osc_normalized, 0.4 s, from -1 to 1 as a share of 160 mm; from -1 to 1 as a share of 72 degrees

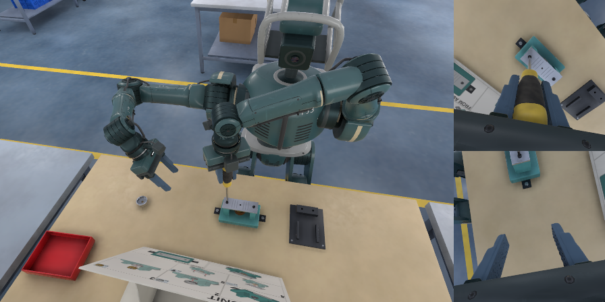R 324 -321 148, 0 51 -86, 100 1 0, 60. L 331 -142 208, -1 0 -100, -50 87 0, 29. Base. Camera 758 -59 790, -66 -13 -74, -18 98 -1

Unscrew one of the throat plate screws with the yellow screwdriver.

[0.000, 0.000, 0.000, 0.000, 0.000, 0.000, -0.09, -0.003, 0.001, 0.035, 0.000, 0.001, 0.211, 1.00, 0.000, 0.000, 0.000]
